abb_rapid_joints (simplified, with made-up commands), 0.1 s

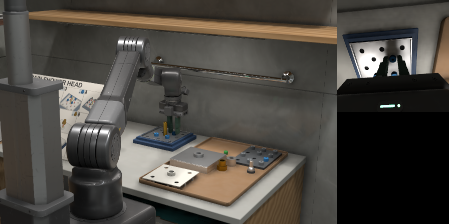R joints -21 70 36 -2 70 21, 772 201 44, 7 0 -100, 2 -100 0, 22. Torso joints 476. Base. Camera -892 -849 677, 81 52 -27, 55 -84 1
MoveAbsJ [-21.2,70.4,36.2,-1.6,69.6,20.6], v10, fine, tool0;
g_MoveTo 22.1;
Set_torso [475.5];
Set_base [0.0,0.0,0.0];

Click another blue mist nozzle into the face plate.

MoveAbsJ [-21.3,70.2,36.3,-1.6,69.7,20.6], v10, fine, tool0;
g_MoveTo 31.2;
